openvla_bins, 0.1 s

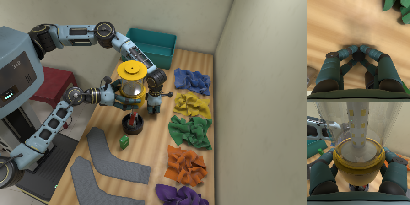R -90 -35 829, 87 -7 50, 39 72 -58, 97, tips 18 -56 131, 19 58 131, -19 57 132, -19 -56 131. L -6 40 1056, -8 65 76, 14 76 -63, 3, tips 19 10 130, 19 -10 130, -19 -11 130, -19 11 130. Base. Camera 847, 8 -65 -75

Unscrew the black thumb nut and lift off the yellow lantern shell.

124 135 115 128 131 132 189 128 128 128 128 128 128 128 128 128 128 128 128 128 128 129 128 128 128 0 128 128 128 128 128 128 128 128 128 128 128 128 128 128 128
